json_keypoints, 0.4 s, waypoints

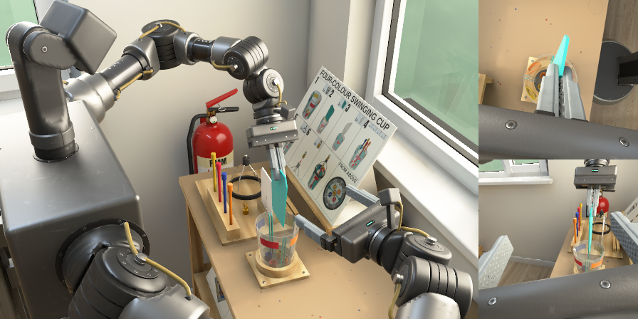R 474 -138 367, -14 99 -7, 98 15 14, 110. L 526 125 268, -9 -57 -82, -99 15 0, 2. Base. Camera 0 -780 947, 36 77 -52, 90 -43 -2
{"right": {"points": [490.8, -256.3, 375.6, 410.2, -147.5, 358.3, 537.5, -128.0, 376.0]}, "left": {"points": [536.3, 193.5, 366.2, 514.6, 127.1, 268.0, 536.6, 123.7, 268.0]}, "base": [0.0, 0.0, 0.000]}

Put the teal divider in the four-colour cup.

{"right": {"points": [490.7, -256.0, 375.6, 410.1, -147.2, 358.3, 537.4, -127.8, 376.0]}, "left": {"points": [531.8, 188.7, 281.4, 511.8, 122.0, 183.1, 531.9, 119.1, 183.1]}, "base": [-0.1, 0.0, 0.000]}
